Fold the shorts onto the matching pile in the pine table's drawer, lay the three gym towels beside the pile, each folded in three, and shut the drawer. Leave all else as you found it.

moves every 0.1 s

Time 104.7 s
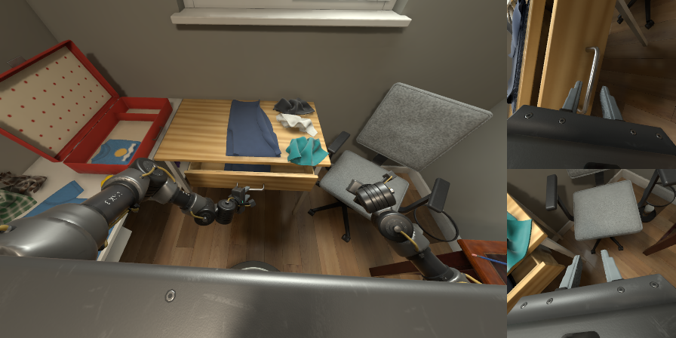C554 R605650335537576554581502442036e624623240 L493689353538559572498578438034e419604317 E503554

R458489540508480497500
R451486544509477497500
R443485544510474496500
R435483542510472496500e495494539
R430482538510469495500e494492540
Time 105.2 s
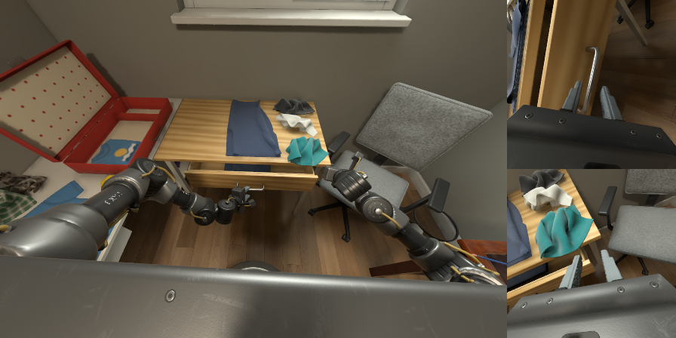C554 R580643357515563576598501479036e623620259 L493689353538559572498578438034e419604317 E503554

R423484532509466495500e492490541
R422486525508465493500e495483543
R423488517507464492500e496477545
R427492508506463491500e497472545
R435498499503463490500e498467544
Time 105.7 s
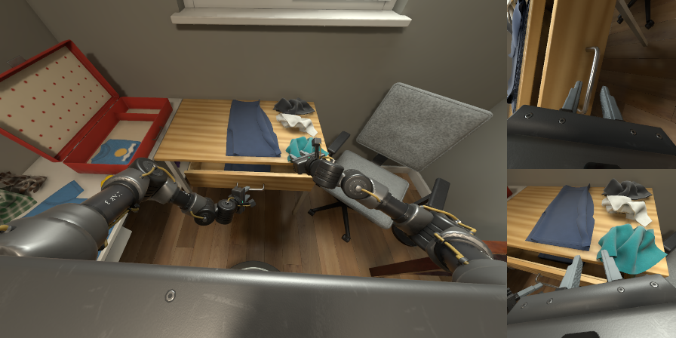C554 R541636369473553580591487539036e620611281 L493689353538559572498578438034e419604317 E503554

R445505492501464489500e498463543
R457510487498465487500e498459541
R472515483496467485500e498457538
R488517482494470483500e498455534
R503519482491473482500e497453531
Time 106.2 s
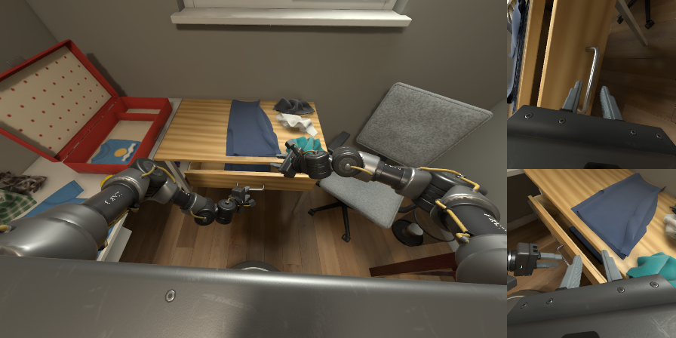C554 R522641362447565554549472582036e618591301 L493689352538559572498578437034e419604317 E503554

R517518483490476481500e497451527
R529516485489481481500e497452523
R538511487488485481500e497453519
R545506489487488482500e497456515
R549501491488491482500e497457512
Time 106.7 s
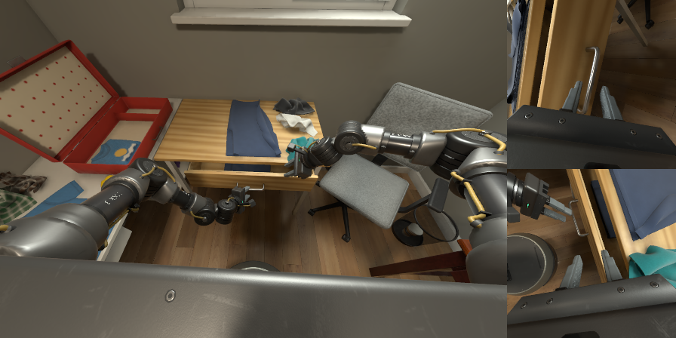C554 R537649355459588523512480597036e617568312 L493689353538559572498578438034e419604317 E503554

R550497493489495483500e497460509
R548493494490497485500e496463508
R544490495490499487500e496468506
R539489496492500488500e497474504
R533489497493501490500e497477503
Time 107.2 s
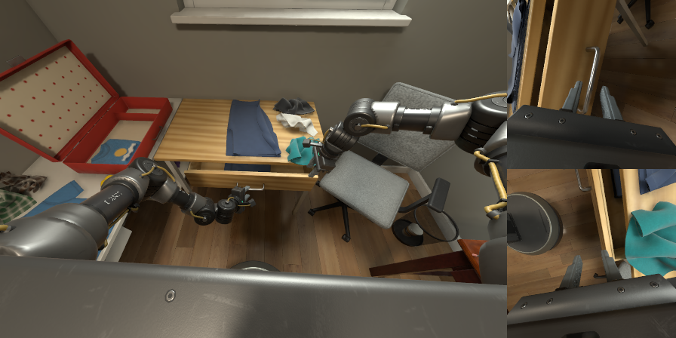C554 R561645353482598506503495600036e617550314 L493689353538559572498578438034e419604317 E503554

R526492496495501493500e497482501
R517493498497501495500e497487501
R509496498498500497500e500494500
R503499499
hold
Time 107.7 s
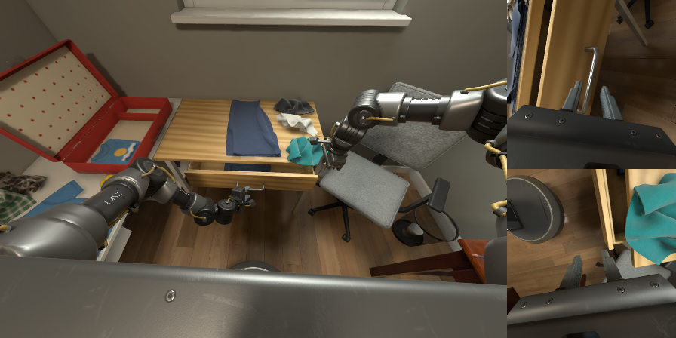C554 R569641352490599501504500600036e616544315 L493688352538559572497578437034e418603317 E503554

hold
R500500499
hold
L501501501
L502503504500500500497e501504495
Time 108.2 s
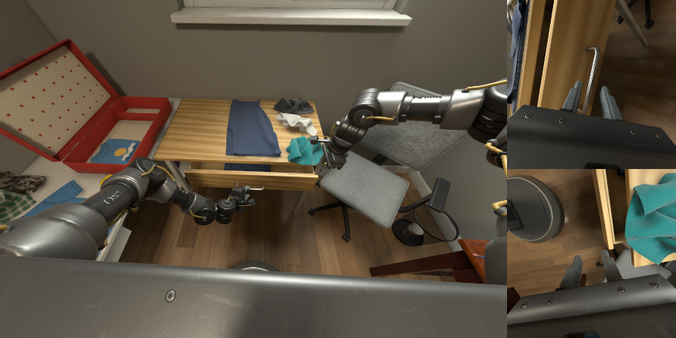C554 R569641352490599500504500600036e616544315 L493688353538559572498578438034e419603317 E503554

L504506508e501508492
L506509511e501512490
L507511512e502515489
L507510513e503514489
L505508512e504511491
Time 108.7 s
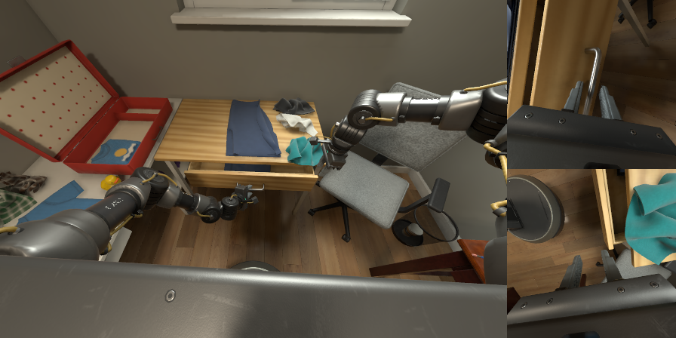C554 R569642351490599500504500600036e616544315 L496694358538559572498578438031e420610312 E503554

L504507508
L502504505
L501502502
hold
L501500499500500500469
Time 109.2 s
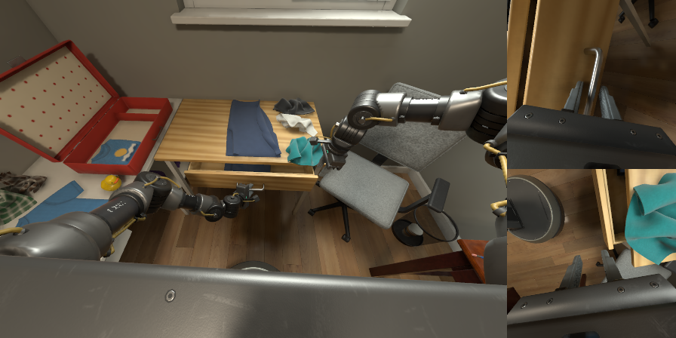C554 R569642351490599500504500600036e616544315 L497696361538559572497578438031e421612310 E503554

hold
L500499500
hold
hold
hold
L499501492
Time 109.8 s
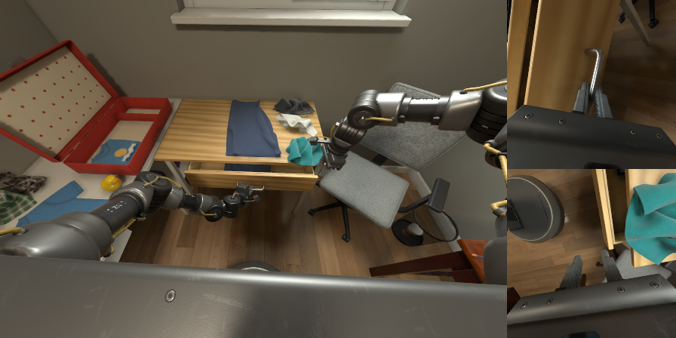C554 R569642351490599500504500600036e616544315 L497696361537559572498578438012e421612310 E503554

L499501484499500500500
L499501473497500500500
L498501467496500500500
L498501463496501500500e488507491
L498501464496501500500e488509488
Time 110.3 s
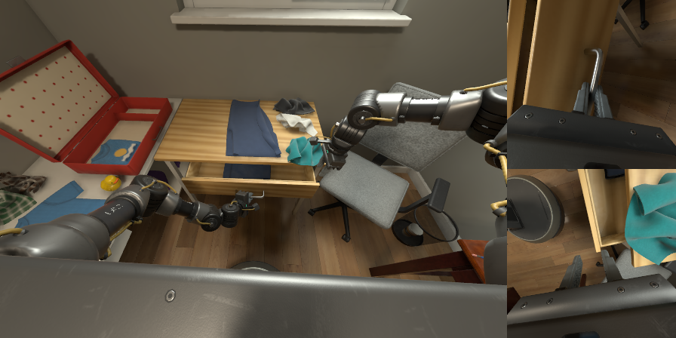C554 R569642351490599500504500600036e616544314 L497696348538561570497576435012e417614307 E503554

L498501465496500500500e491508489
L498501464496500501500e493507490
L498501463496500501500e491511485
L498501463495500500500e490512483
L498501463495500500500
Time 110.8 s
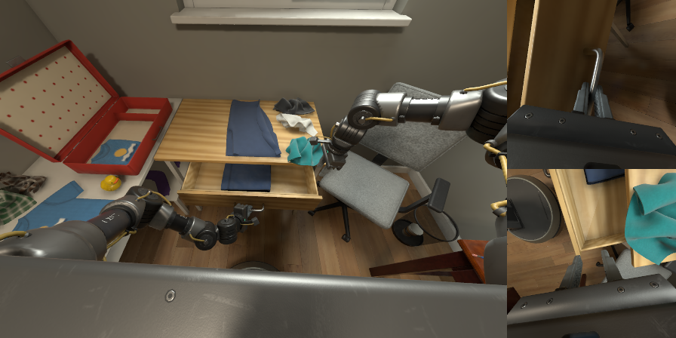C554 R569642351490599500504500600036e616544314 L496696331537565566497572430012e413619301 E503554

L498501463495500500500
L498501463494500500500e492511483
L498501463494500501500e491512480
L497501463494500501500e495511483
L497501463495501500500e498510485
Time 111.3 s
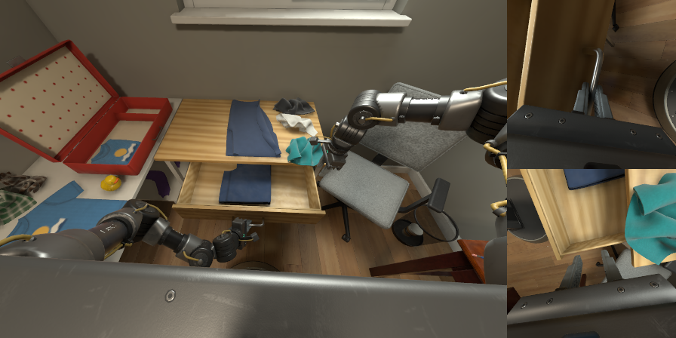C554 R569642351490599500504500600036e616544314 L495696314537570561497566425012e411625292 E503554

L498501463495501500500e496513478
L497501462495500501500e496514474
L497501462495500501500
L497501464496500501500e499513475
L498501470496500501500e497512474
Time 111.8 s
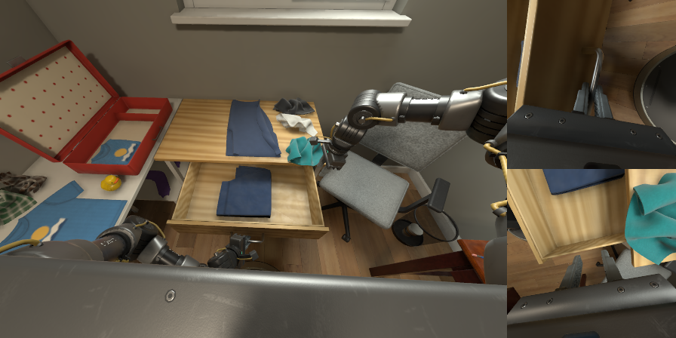C554 R569642351490599500504500600036e616544314 L494696295537575555497560420012e410631281 E503554

L498501477
L498501487
hold
hold
hold
L499501499499500500520
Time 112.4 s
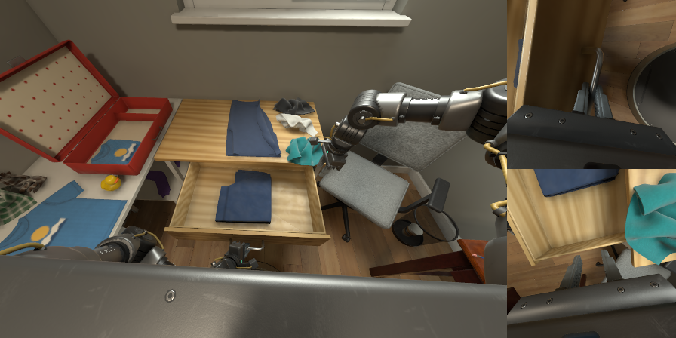C554 R569642351490599500504500600036e616544315 L494696289537576554497559419012e410634275 E503554

hold
hold
hold
hold
L500500500
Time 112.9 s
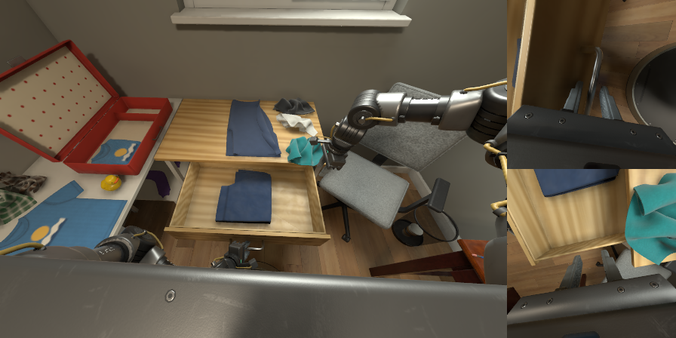C554 R569642351490599500504500600036e616544315 L494696289537576553497558419032e410634276 E503554

L498496496e497502494
L495490490e493504483
L491480487499501499505e485504476
L487470490499502498500e475500475
L484462496498503495509e467492485
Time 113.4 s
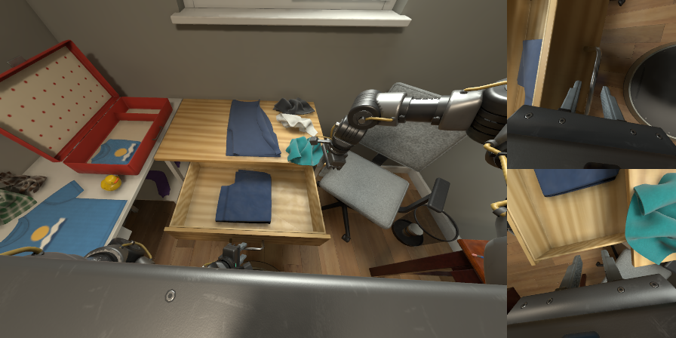C554 R569642352490599500504500600036e616544315 L490687285539577551496556418041e404635268 E503554

L482456501496504493500
L481453505495505492505
L481454507495505492500
L482458508496505491504e459455540
L484464508496506491500e462446547
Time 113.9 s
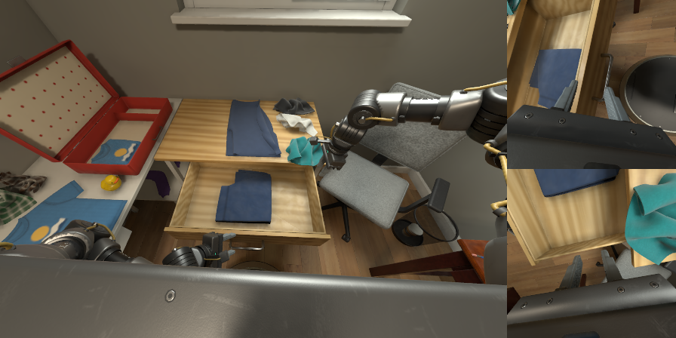C554 R569642352490599500504500600036e616544315 L480664287554574541497550414050e383620276 E503554

L486473512495504494507e468446542
L489482516495502498500e478453533
L491487524497500501507e488455536
L493490534498500502500e496449544
L495492543497499502506e502444547
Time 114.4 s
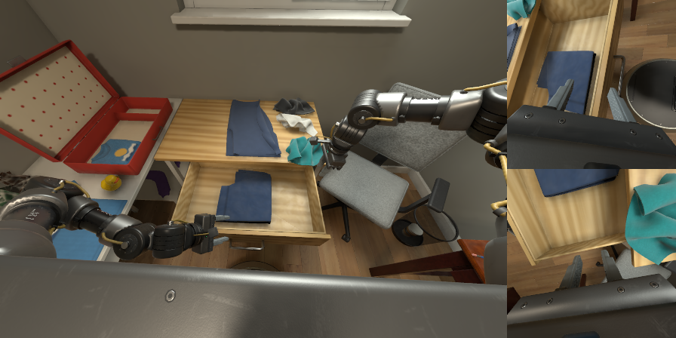C554 R569642352490599501504500600036e616544315 L476656298556574536496546411064e373596296 E503554

L496493550497499502500e506446542
L496493555497499503507e510450537
L496494557497499504500e513454533
L496494557497499503507e516458528
L497494554497499503500e516464523
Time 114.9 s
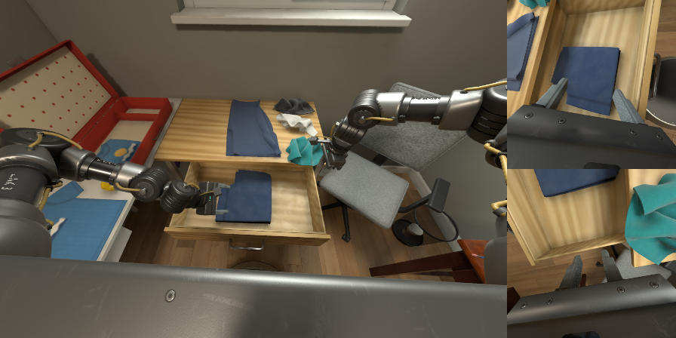C554 R569642352490599500504500600036e616544315 L474653328553578533496541409084e378572313 E503554

L497494550498499503506e514471518
L496494543498499503500e511478513
L495495536496499505500e514478514
L493495530492499508500e523472518
L492496526489498511505e527470520
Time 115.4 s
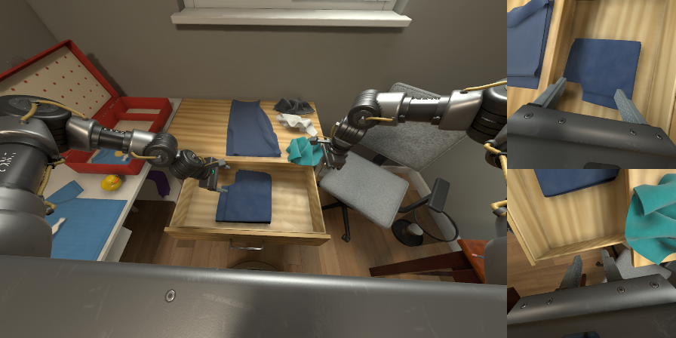C554 R569642352490599501504500600036e616544315 L471650347544586527494532406095e386558321 E503554

L491496523489497512500
L490496522489497513500
L490496520488498513500
L490496518488498513504
L490496516488498513500
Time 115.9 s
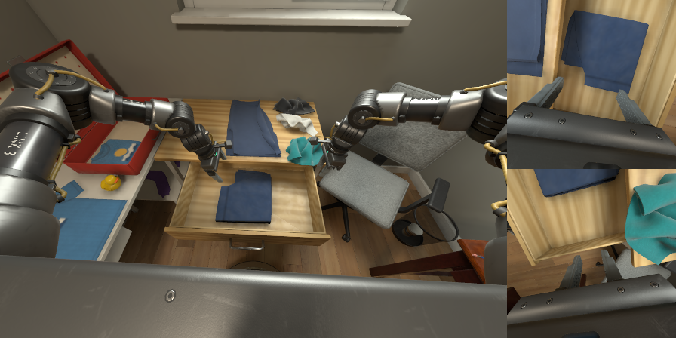C554 R569642351490599500504500600036e616544315 L466648358523597509494510401099e401547329 E503554

L491496513490498511500
L492497508492498509500
L494498504495499506500
hold
hold
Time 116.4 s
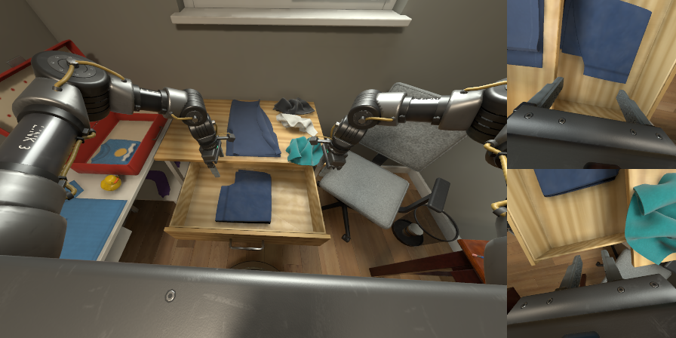C554 R569642352490599500504500600036e616544315 L463647361512599499495500400099e411544333 E503554

L500500500
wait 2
B506500500
B517500500
B529500500
B540500500
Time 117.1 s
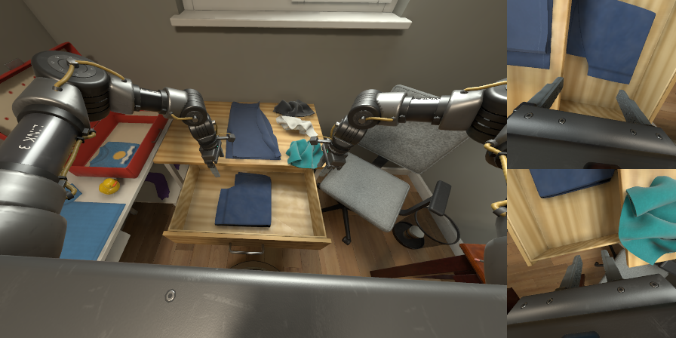C554 R569641352490599501504499600036e616544316 L463646362512599500495500400099e412544334 E503554

B549500500
B556500499
B561500499
B563500499
B562500500
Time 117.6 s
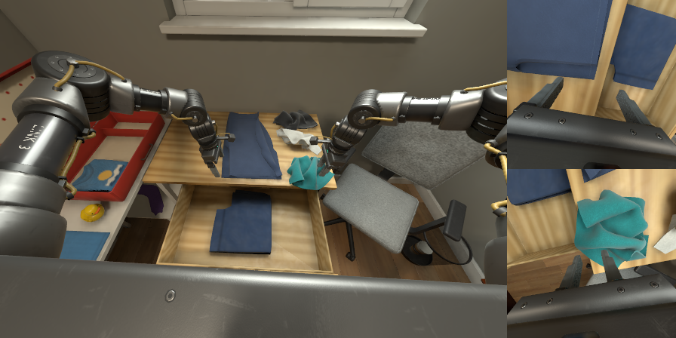C554 R569642352490599501504500600036e616544318 L463647361512599499495500400099e412544336 E503554

B560500500
B555500499
R500499499 B546500499
B537500500
B526500500
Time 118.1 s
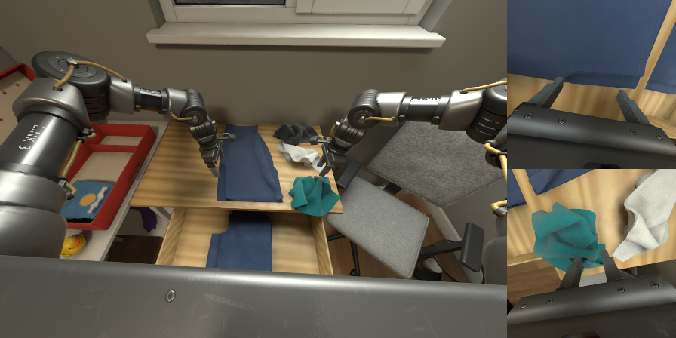C554 R569642351490599500504500600036e616544314 L463647361512599499495499400099e411544332 E503554

B514500500
hold
hold
hold
hold
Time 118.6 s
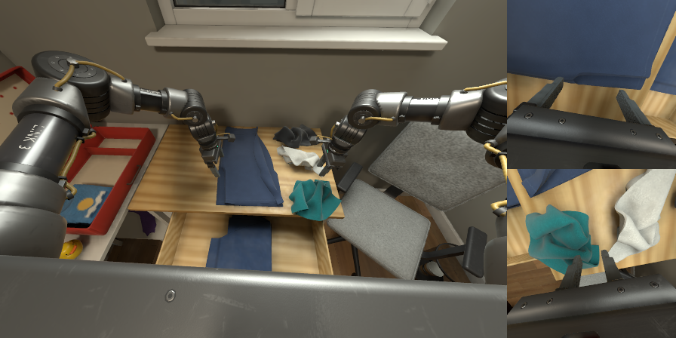C554 R569642352490599501504500600036e616544315 L463647361512599499495500400099e411544333 E503554

hold
R492501503500500500505 L503504504
R483501504500500500516 L507506506
R472502507 L511510509
R465504511500500500521 L513513512
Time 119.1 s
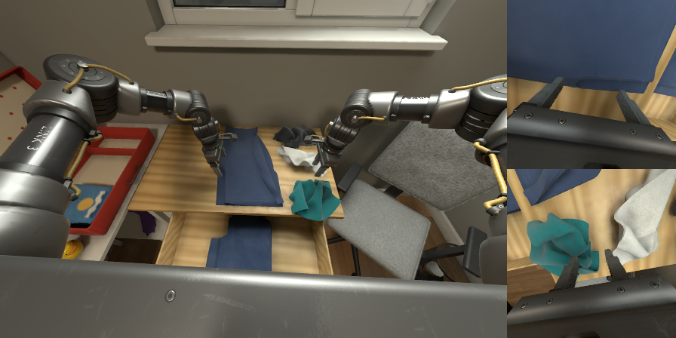C554 R563642353490599500504500600052e611545318 L465649364512599499495500400099e415546334 E503554

R461505512 L513514513
R461506511500500500510 L512514512
R461506510 L511512510
R462506510501500500509e464504513 L510512507501499499500
R461507509500499500500 L509511505
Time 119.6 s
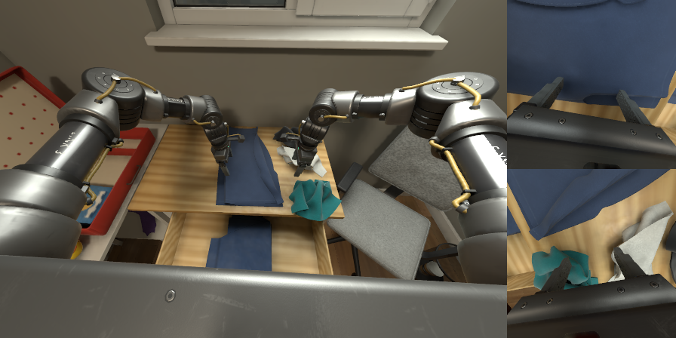C554 R542646359490599500504500600082e593549325 L472656369513599499496500400099e424553335 E503554

R462507509500497500507 L507511502
R461508509500493501500 L506510501500500500500
R461509509501489502508 L505509500
R462511508500488502500 L505508500
R464511507500488501503 L504507499
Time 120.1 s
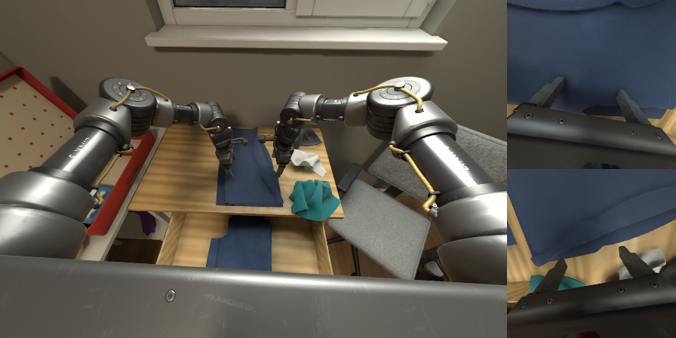C554 R524650363488599499492500600097e572554329 L475662370513599499496500400099e428558335 E503554

R470509506500490501500 L503506499
R478507504501493501500 L501505500
R488503503 L501505500
R496501501 L501505499
R501500500500500500500 L500505499
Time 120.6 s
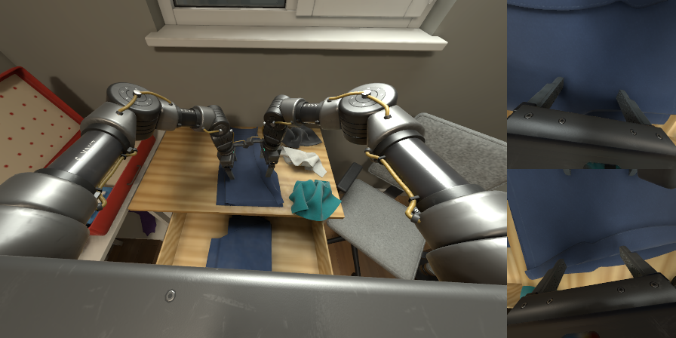C554 R512654366487599497480500598100e561557329 L476665369513599499496500400099e430560335 E503554

L500505500
L500504500
hold
hold
R495500501
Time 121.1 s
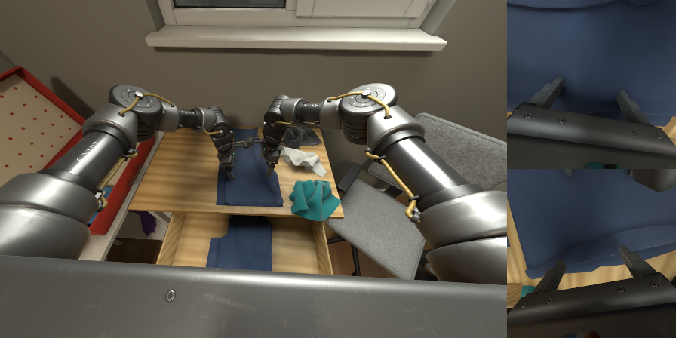C554 R513654366487599497480500598100e561557329 L476666370513599500496500400099e430561335 E503554

R488501501 L499502500
R482502500
R478504500 L497502500
R478505501 L496502500
R480507501 L495503500
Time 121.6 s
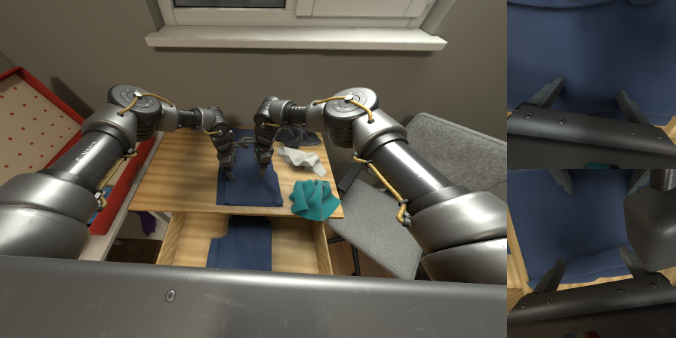C554 R504655366487599497480500598100e552559328 L475666370513599499496500400099e429561335 E503554

R483508501 L494503500
R484509501 L493503500
R486511501 L491503500
R489513501 L490503500
R493513501 L490503500
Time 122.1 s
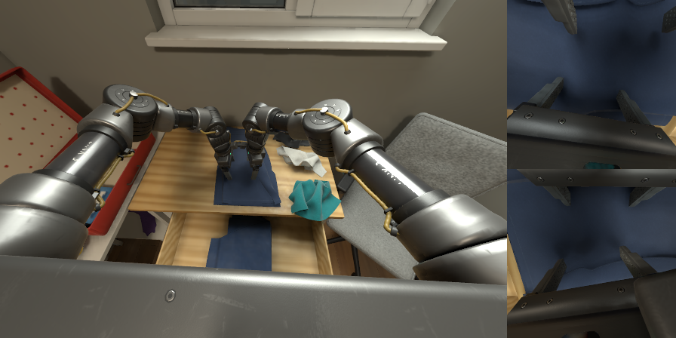C554 R497660366487599497480500598100e542564325 L473666370513599500496500400099e427561335 E503554

R495511501 L492502500
R498506501 L494502500
hold
hold
hold
hold
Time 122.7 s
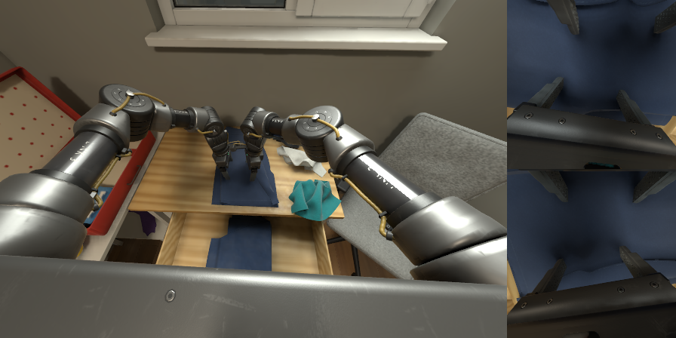C554 R495663366487599497480500598100e539567324 L471666370513599499496500400099e425561335 E503554

hold
R499501500
hold
hold
R499500501
hold
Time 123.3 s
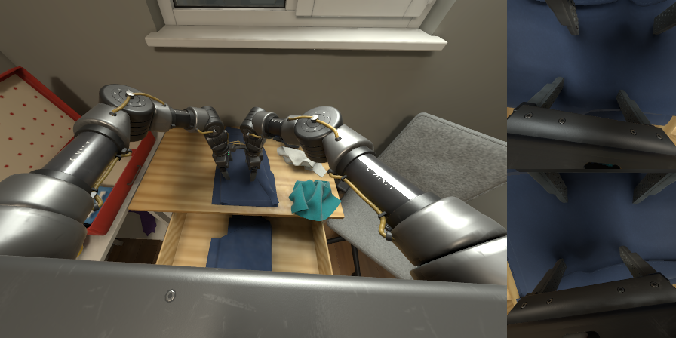C554 R495663366487599497479500598100e538567324 L471666370513599499496500400099e425561335 E503554

hold
R500505500
R501510500
R507509500
R514504500
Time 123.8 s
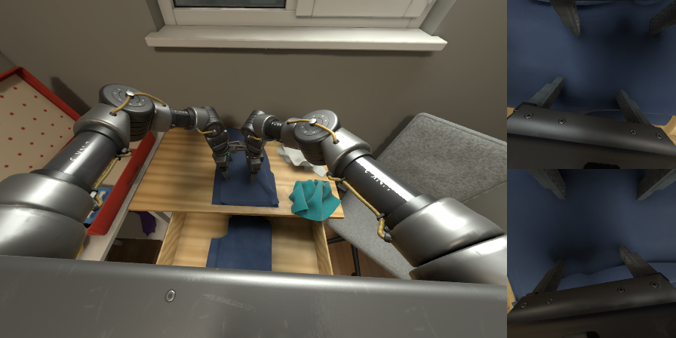C554 R496666366487599497479500598100e538569324 L471666370513599499496500400099e426561335 E503554

R519501500
R519501499
R519501499e521494506
R519501499
R519501499
